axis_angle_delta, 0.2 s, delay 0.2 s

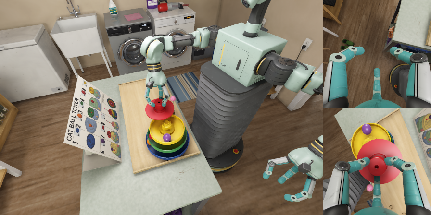R 558 26 229, 12 36 -92, 35 -89 -30, 38, tips 0 -28 145, 23 13 146, -24 14 146. L 374 521 178, 57 2 -82, 45 -85 28, 69, tips 0 43 146, 37 -21 146, -37 -21 146. Camera 770 490 759, -29 -60 -74, -87 48 -5

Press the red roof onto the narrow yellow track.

right position: 0.5 7.4 -0.7; rotation: -0.07 -0.13 -0.99 3.2; gripper: 2.3; thumb: 0.0 2.3 -1.1; index: -2.9 -1.8 -1.8; middle: 3.0 -1.6 -1.7
left position: 0.0 0.0 0.0; gripper: 6.9; index: 0.0 0.0 0.0; middle: 0.0 0.0 0.0
